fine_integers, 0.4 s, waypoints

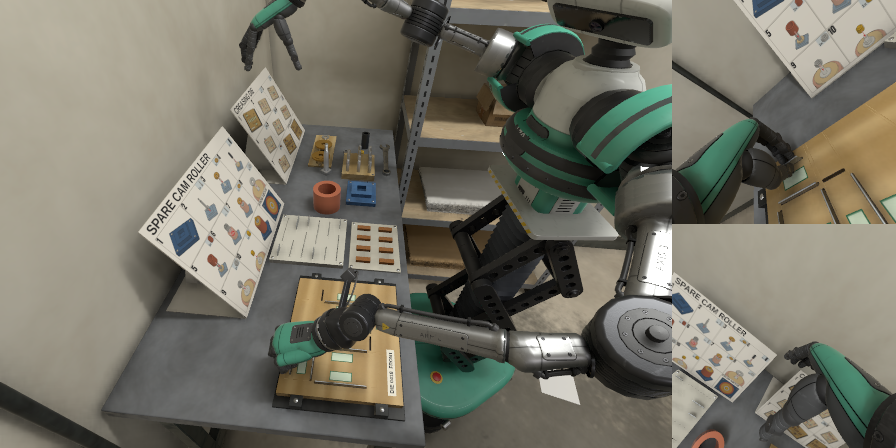R 656 -159 432, -3 1 -100, 100 0 -3, 96, tips 15 -12 123, 21 106 124, 4 106 125, -13 107 122, -28 104 102. L 579 351 39, 10 3 -99, -99 6 -10, 2, tips 15 -37 124, 23 -54 126, 7 -55 125, -10 -43 56, -22 -42 51. Base. Camera 506 624 657, -1 -73 -68, -100 -1 3
65550,-15921,43225,-21965,-22036,229,9600,1495,-1203,12307,2111,10564,12424,395,10633,12532,-1254,10668,12163,-2816,10436,10223,57869,35115,3868,-20902,22118,-745,175,1466,-3749,12427,2333,-5390,12571,650,-5457,12548,-989,-4335,5560,-2181,-4154,5103,0,0,0

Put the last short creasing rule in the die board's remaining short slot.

65520,-15931,43250,-22012,-22042,199,9600,1492,-1200,12307,2112,10562,12425,393,10631,12533,-1256,10666,12164,-2816,10434,10224,57706,34243,5927,-20842,22052,-787,1230,1457,-3348,12425,2333,-5990,12572,650,-6057,12548,-982,-4064,6360,-2089,-3852,5555,6,-22,0
